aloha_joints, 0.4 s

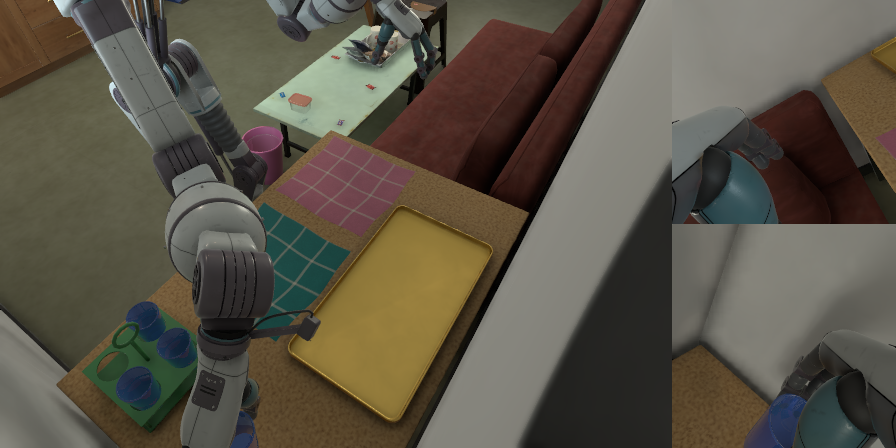R joints 51 14 32 79 -35 -88 42, 690 -707 155, 1 -1 -100, 8 -100 1, 48, tips 21 21 153, 30 91 155, 5 90 154. L joints 22 28 -7 134 20 -97 24, 550 242 196, 0 0 -100, -100 0 0, 119, tips 21 14 152, 30 -130 154, 6 -130 154. Torso joints 525. Base. Camera 898 -771 811, -31 56 -77, 89 46 -2
[0.390, 0.493, -0.130, 2.330, 0.346, -1.686, 0.425, 1.00, 0.021, 0.014, 0.152, 0.030, -0.130, 0.154, 0.006, -0.130, 0.154, 0.893, 0.240, 0.561, 1.386, -0.615, -1.541, 0.730, 0.41, 0.021, 0.021, 0.153, 0.030, 0.091, 0.155, 0.005, 0.090, 0.154, 0.525, 0.000, 0.000, 0.000]

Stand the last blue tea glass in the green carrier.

[0.390, 0.493, -0.130, 2.331, 0.345, -1.686, 0.425, 1.00, 0.021, 0.014, 0.152, 0.030, -0.130, 0.154, 0.006, -0.130, 0.154, 0.743, 0.265, 0.643, 1.726, -0.362, -1.644, 0.348, 0.29, 0.022, 0.033, 0.151, 0.030, 0.083, 0.153, 0.006, 0.085, 0.153, 0.525, 0.000, 0.000, 0.000]
